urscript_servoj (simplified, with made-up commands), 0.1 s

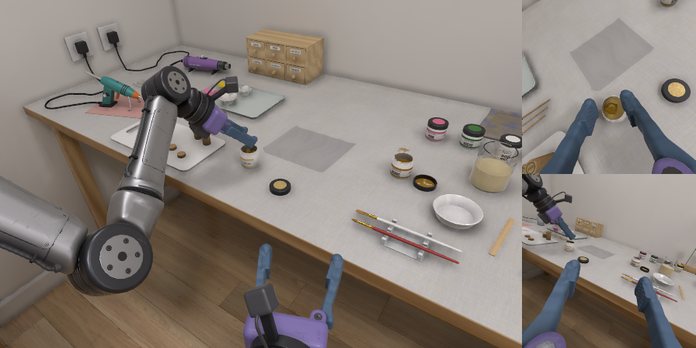R joints 55 13 -83 81 -117 -6 -6, 530 169 111, 38 93 0, 93 -38 0, 78. L joints 40 -7 61 107 -7 -87 132, 501 565 78, 67 23 -71, 32 -95 0, 33. Torso joints 156. Camera 453 -128 490, 9 79 -60, 99 -15 -5
right: servoj([0.9625, 0.2200, -1.4531, 1.4168, -2.0479, -0.1124, -0.1059])
right: rq_move(57)
left: servoj([0.7039, -0.1230, 1.0643, 1.8635, -0.1208, -1.5266, 2.2991])
left: rq_move(172)
set_torso([0.156])

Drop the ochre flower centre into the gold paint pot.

left: servoj([0.7433, -0.1138, 1.0387, 1.9550, -0.1586, -1.6478, 2.3013])
left: rq_move(80)
